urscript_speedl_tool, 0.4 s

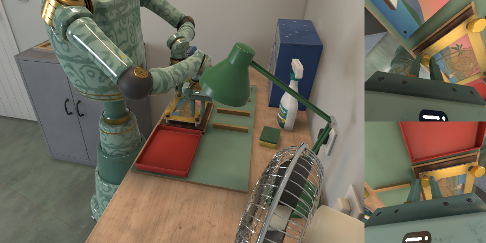R 52 570 905, -1 100 1, -97 -1 24, 24. L -22 568 1103, 0 100 0, 42 0 -91, 23. Base. Camera 1534, -1 56 83, 100 1 0

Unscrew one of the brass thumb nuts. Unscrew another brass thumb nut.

speedl(in_tool([0.001, 0.002, 0.000, 0.00, -0.01, 0.80]), a=5) # right
rq_move(165) # right
speedl(in_tool([-0.002, -0.001, 0.000, 0.01, 0.00, 0.80]), a=5) # left
rq_move(168) # left
set_base([0.000, 0.000, 0.000])
